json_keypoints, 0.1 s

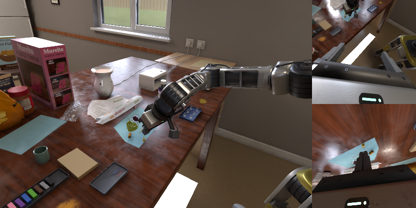R 489 -361 52, 27 -43 -86, 85 53 0, 0. L 418 88 250, -12 -78 -62, -96 25 -12, 110. Camera 601 158 447, -23 -85 -47, -97 23 6
{"right": {"points": [457.4, -310.1, 156.2, 480.7, -366.6, 52.4, 498.1, -355.8, 52.4]}, "left": {"points": [432.7, 181.5, 324.7, 355.8, 104.5, 242.4, 480.8, 72.4, 258.3]}}

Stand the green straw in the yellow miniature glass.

{"right": {"points": [457.6, -310.3, 155.3, 480.3, -366.9, 51.4, 498.6, -355.5, 51.5]}}
